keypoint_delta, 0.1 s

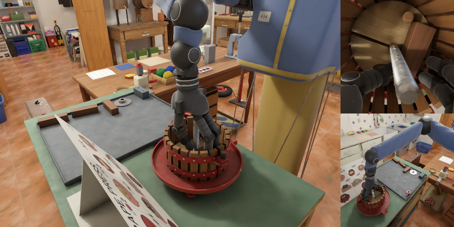R 47 409 526, 6 99 -13, 76 -13 -63, 41, tips 0 -10 175, 15 58 178, -15 50 179. Base. Camera 520, -2 49 87, 100 4 0

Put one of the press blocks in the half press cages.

R501465500500500500500501500t500500500i500500500m500500500 B500500500
